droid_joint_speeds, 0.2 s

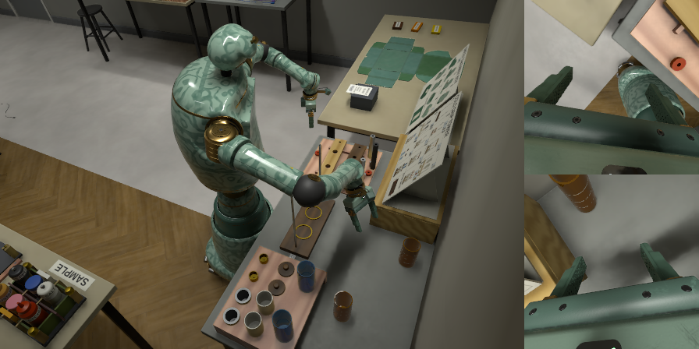R joints 89 36 -115 94 -154 90 -89, 533 -280 126, 30 -39 -87, -72 -69 5, 82. L joints 30 71 -49 117 90 -93 69, 355 364 115, 0 0 -100, 0 -100 0, 110. Torso joints 331. Base. Camera 321 -1088 1234, -12 69 -72, 99 5 -11

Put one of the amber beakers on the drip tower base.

[-0.01, -0.21, -0.28, -0.58, -0.44, -0.44, 0.20, 0.25, -0.01, 0.00, 0.00, 0.00, -0.01, 0.01, 0.00, 0.00, 0.003, 0.000, 0.000, 0.00]
